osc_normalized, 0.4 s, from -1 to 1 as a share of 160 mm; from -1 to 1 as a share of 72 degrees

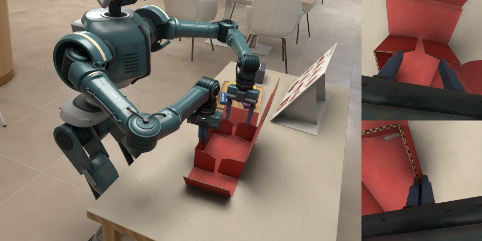R 399 -34 54, 2 1 -100, -100 -4 -2, 3. L 476 116 92, 1 -18 -98, 100 1 1, 69. Base. Camera 709 -992 746, -33 79 -52, 90 42 7

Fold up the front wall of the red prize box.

[0.000, 0.000, 0.000, 0.000, 0.000, 0.000, 0.99, -0.051, 0.011, -0.001, 0.000, -0.002, 0.021, -0.27, 0.000, 0.000, 0.000]
